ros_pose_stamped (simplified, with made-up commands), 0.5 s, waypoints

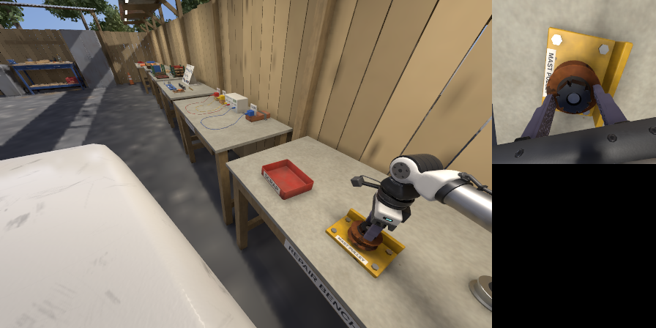R 698 -10 91, 0 -1 -100, 99 15 0, 56. Base. Camera 233 61 538, 58 56 -59, 69 -72 0
pose: {position: {x: 0.6983, y: -0.0102, z: 0.0911}, orientation: {x: 0.651, y: 0.759, z: -0.003, w: 0.001}}
gripper: {position: 0.0562}
base: {forward: 0.0000, left: 0.0000, turn_left: 0.000}

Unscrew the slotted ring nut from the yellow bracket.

pose: {position: {x: 0.6980, y: -0.0095, z: 0.0907}, orientation: {x: 0.638, y: 0.770, z: -0.003, w: 0.000}}
gripper: {position: 0.0342}
base: {forward: -0.0001, left: 0.0001, turn_left: 0.000}
